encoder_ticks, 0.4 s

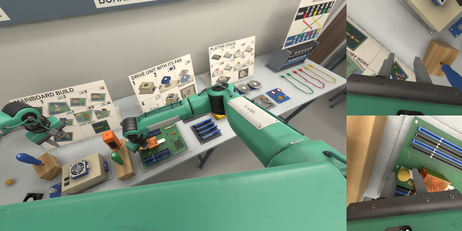R joints 69 0 -106 91 68 -76 -135, 427 124 901, 1 -1 -100, 78 -62 1, 34. L joints 78 80 -100 110 -100 71 80, 467 478 999, -1 1 -100, -75 66 1, 42. Torso joints 799. Base. Camera 128 -6 1580, 58 -8 -81, -13 -99 0
2837,2051,840,3081,2818,1189,513,34,2936,2955,913,3296,909,2856,2961,42,799,0,0,2048

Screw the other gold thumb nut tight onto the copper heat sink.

2825,2052,848,3075,2810,1181,637,0,2935,2954,912,3295,909,2854,2962,42,800,0,0,2048
